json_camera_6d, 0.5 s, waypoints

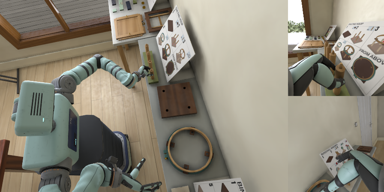R 26 282 640, 76 -28 59, 57 73 -37, 81, tips 13 -10 103, 18 89 104, 3 90 105. L 49 -156 1130, 82 13 56, 16 88 -44, 11, tips 13 -21 104, 13 -53 105, 5 -37 60. Base. Camera 1874, -10 -42 -90
{"right": {"position": [0.026, 0.282, 0.640], "rotation": [0.328, -0.618, -0.715, 0.567, 0.734, -0.375], "gripper": 0.081, "thumb": [0.013, -0.010, 0.103], "index": [0.018, 0.089, 0.104], "middle": [0.003, 0.090, 0.105]}, "left": {"position": [0.049, -0.156, 1.130], "rotation": [0.550, -0.450, -0.703, 0.163, 0.884, -0.438], "gripper": 0.011, "thumb": [0.013, -0.021, 0.104], "index": [0.013, -0.053, 0.105], "middle": [0.005, -0.037, 0.060]}, "base": [0.000, 0.000, 0.000]}

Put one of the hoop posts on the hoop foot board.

{"right": {"position": [0.026, 0.282, 0.640], "rotation": [0.327, -0.618, -0.715, 0.567, 0.734, -0.374], "gripper": 0.081, "thumb": [0.013, -0.010, 0.103], "index": [0.018, 0.089, 0.104], "middle": [0.003, 0.090, 0.105]}, "left": {"position": [0.048, -0.163, 1.110], "rotation": [0.552, -0.445, -0.705, 0.154, 0.885, -0.439], "gripper": 0.000, "thumb": [0.014, -0.033, 0.102], "index": [0.014, -0.043, 0.102], "middle": [0.005, -0.037, 0.055]}, "base": [0.000, 0.000, 0.000]}
